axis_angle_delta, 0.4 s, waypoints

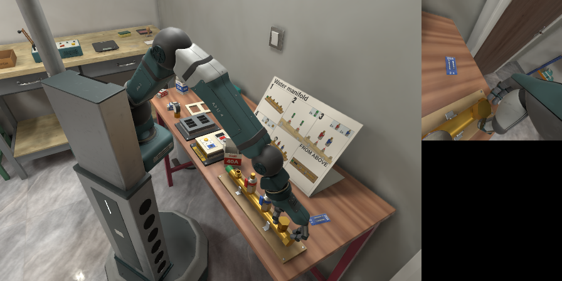R 3 -593 83, 2 14 -99, -12 -98 -14, 42, tips 13 18 125, 21 75 125, 4 75 125. Base. Camera -452 -621 721, 67 40 -62, 51 -86 -1

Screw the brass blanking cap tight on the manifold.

position: 2.4 -0.8 0.0; rotation: 0.00 0.10 1.00 2.6; gripper: 4.0; thumb: 0.2 0.2 -0.1; index: 0.0 0.0 0.0; middle: 0.0 0.1 0.0
base: 0.0 0.0 0.0
